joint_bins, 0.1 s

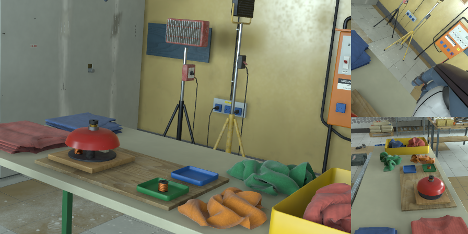R joints 133 22 -125 106 87 -54 79, 525 -26 558, 0 0 -100, 100 9 0, 61, tips 13 -11 103, 13 89 104, 5 37 63, -8 34 56, -18 33 50. Torso joints 900. Base. Camera -644 -1062 505, 84 51 -20, 53 -84 7

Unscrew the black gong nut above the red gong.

127 128 127 129 126 129 130 193 128 128 128 128 128 128 128 128 128 128 128 128 128 128 128 128 128 128 128
